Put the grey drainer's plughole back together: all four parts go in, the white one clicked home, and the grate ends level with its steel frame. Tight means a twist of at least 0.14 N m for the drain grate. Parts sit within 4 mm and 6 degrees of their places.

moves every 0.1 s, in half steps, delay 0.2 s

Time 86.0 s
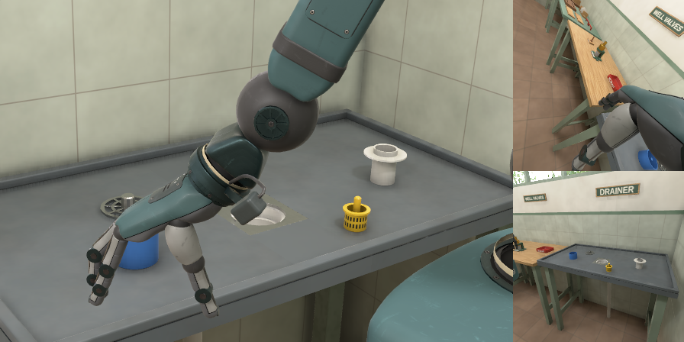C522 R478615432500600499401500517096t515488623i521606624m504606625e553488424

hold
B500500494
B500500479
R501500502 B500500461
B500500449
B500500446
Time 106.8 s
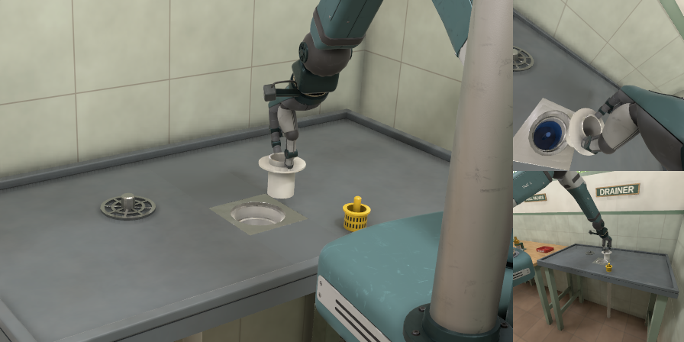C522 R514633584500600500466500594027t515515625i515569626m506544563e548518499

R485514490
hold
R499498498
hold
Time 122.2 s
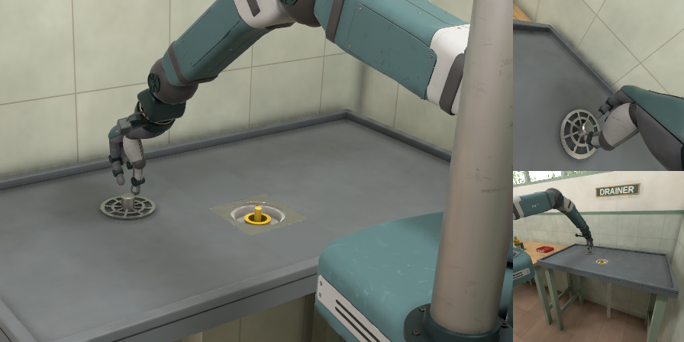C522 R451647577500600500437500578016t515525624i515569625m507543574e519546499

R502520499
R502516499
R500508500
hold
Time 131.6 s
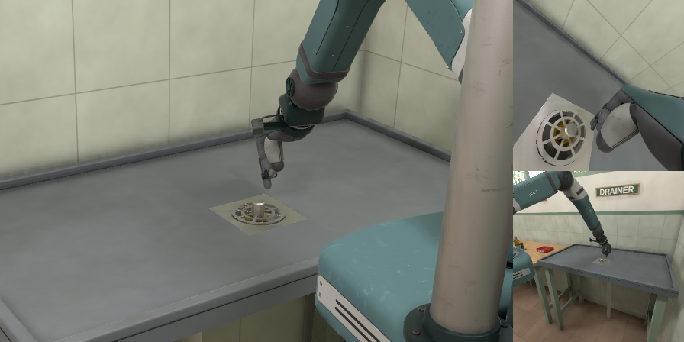C522 R511647586500600500465500594000t523546581i517550625m506543577e545528506

R507534496
R502528499
R500524500
R500518500
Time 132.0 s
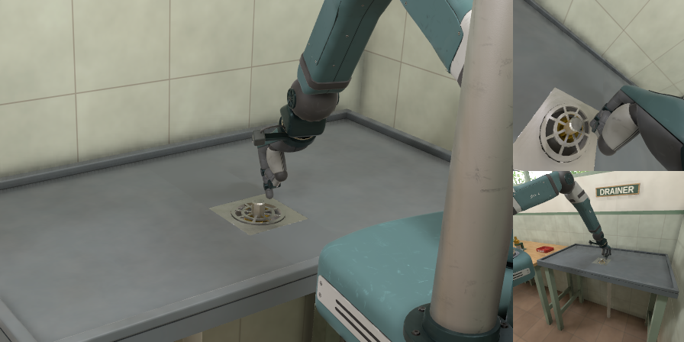C522 R512652586500600500465500594000t522545581i517548625m506543575e545531507

R507508496
R513502490500502500500i500499500
R515500482
R516500475i500501500
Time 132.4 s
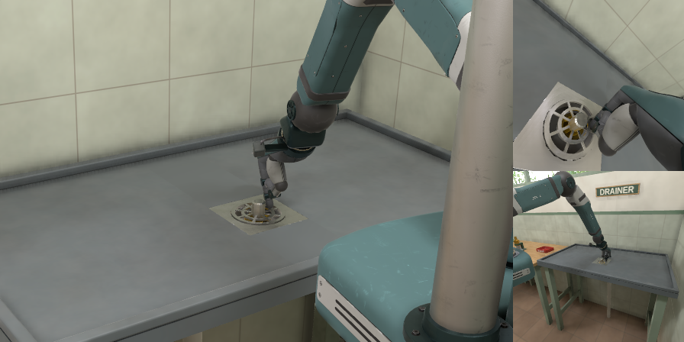C522 R512656585500600500465500594000t521545581i517547624m506543575e544534509

R512500468
R506502462
R494502457500496500500i500502501
R482500457500494500500
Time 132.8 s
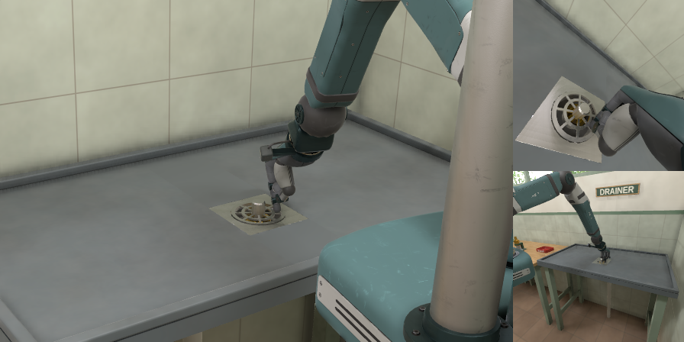C522 R515656580500600500466500594000t521544580i517547624m506543575e545531507

R470502464500492500500i499503501
R460502474500490500500i499501500
R452502488499490498500
R451502503498492501500
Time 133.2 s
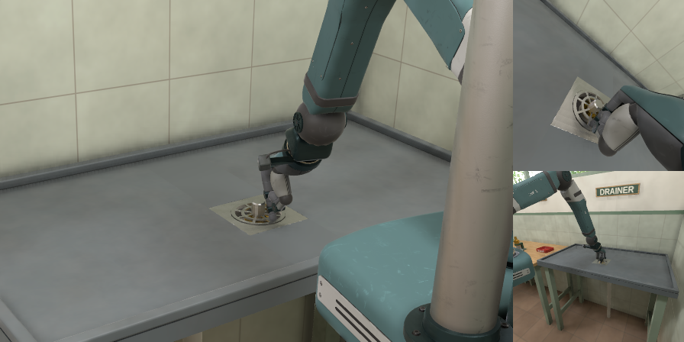C522 R512656571500600501463499593000t521544580i517548625m506543575e543528505

R454500517498494501500i500499500
R461500529500496500500i500501500
R472502539i500500501
R485502546i499503501
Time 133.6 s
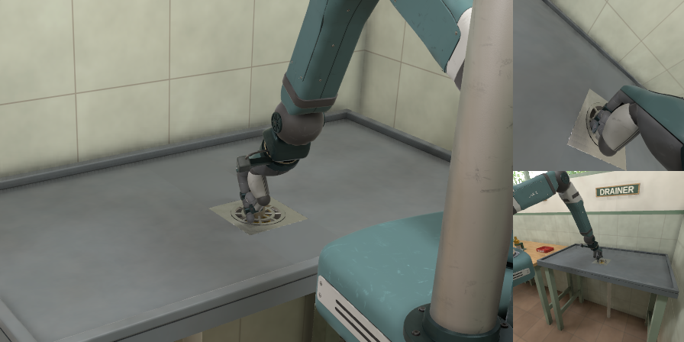C522 R503656571500600500457500590000t521544580i517546624m506543575e539530504

R501500546500504500500
R514500545501506502500i499505502
R526500538501508502500i499503501
R535502529500508500500
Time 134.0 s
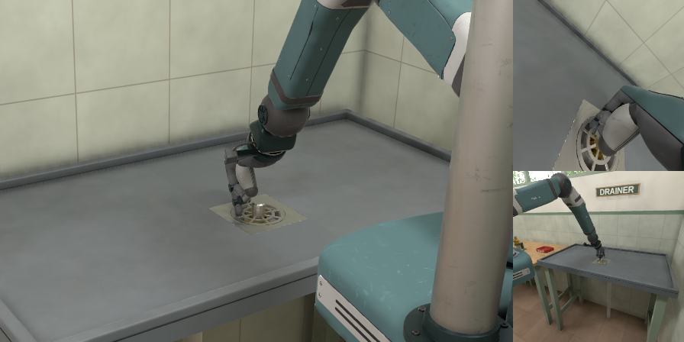C522 R499657580501600500457501590000t521544580i517547624m506543575e538535506

R538504518500506500500
R538506506500506500500i499504501
R536506498500506500500
R533504493500504500500
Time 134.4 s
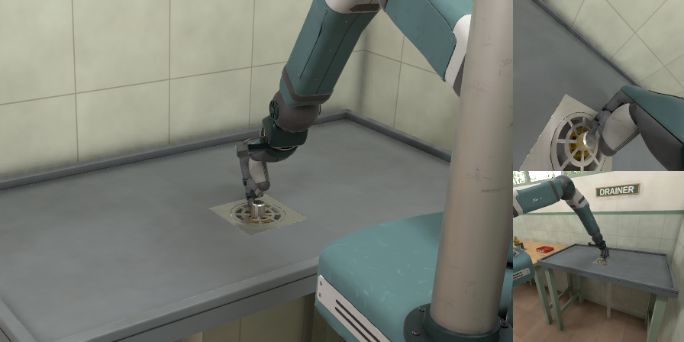C522 R505657587500600500462500593000t521544580i517547624m506543575e541537509

R528504489500504500500
R523504484i499505502
R521504484
R519504485
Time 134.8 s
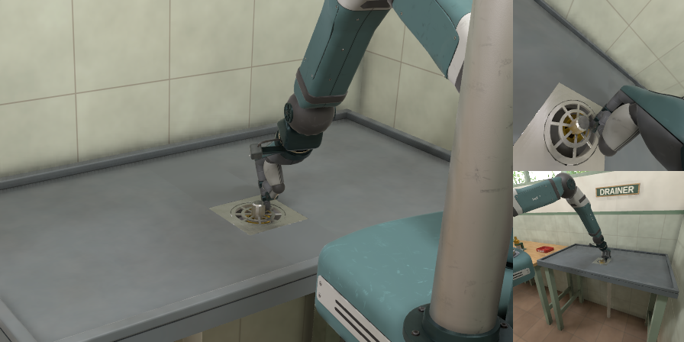C522 R511657586500600500466500594000t521544580i517547624m506543575e544535509

R519506485i499502501
R517506486i500498499
R515506487
R514506488
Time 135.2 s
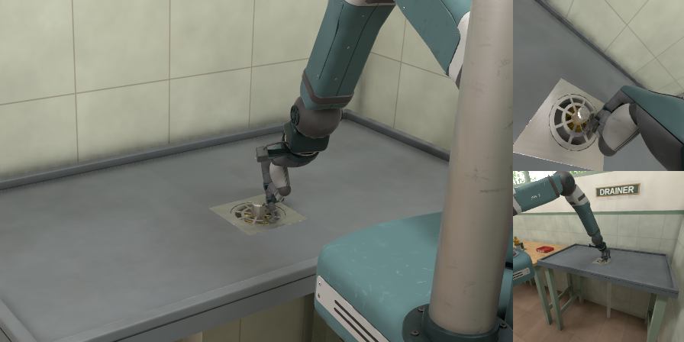C522 R513657583500600501466499594000t521544580i517554626m506543575e545533508

hold
R515506489497502499500i500491498
R513506490i500489497
Ri501487496
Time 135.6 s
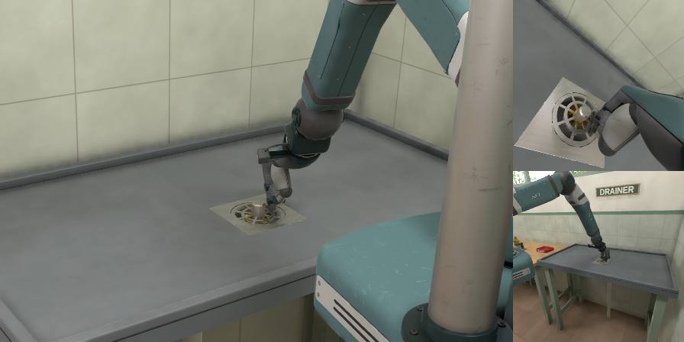C522 R514657582500600501466499594000t521544580i517558627m506543575e545532508

R513506495i502483495
R507496505i502482494
R503484514i502481494
R504466511i502482494
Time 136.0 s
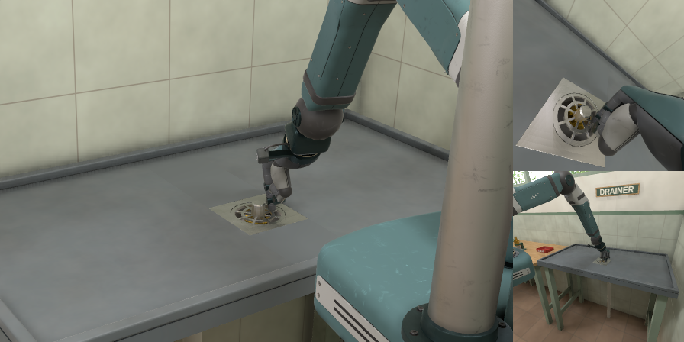C522 R514657582500600501466499594000t521544580i516559627m506543575e545532508

R504454502500500500500i501493497
R503442494i500501501
R505430484
R513430470i500502501
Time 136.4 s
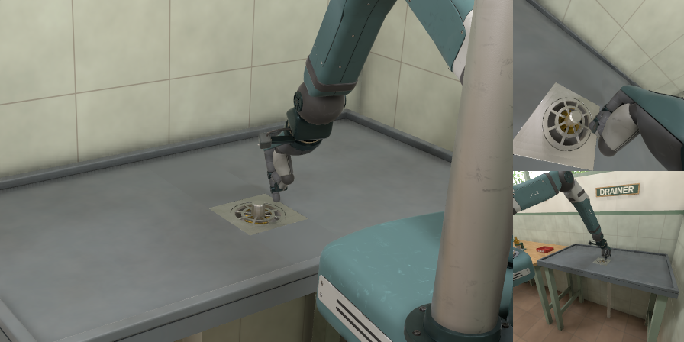C522 R514650583500600500467500594000t521544580i518543623m506543575e546529506

R517438461
R518452462i499502501
R514464469i499502501
R509480483
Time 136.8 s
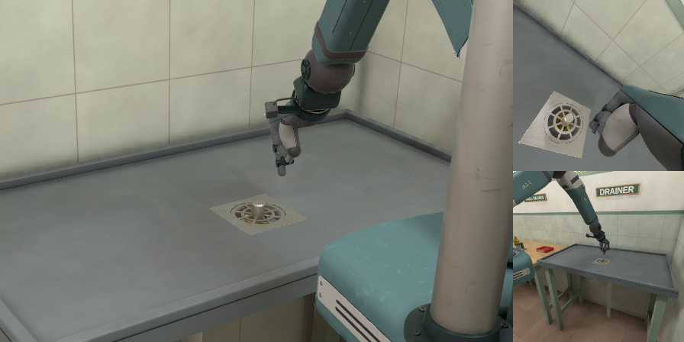C522 R516636578500600500467500594000t521544580i518545624m506543575e549516498

Ri500502501
hold
hold
hold
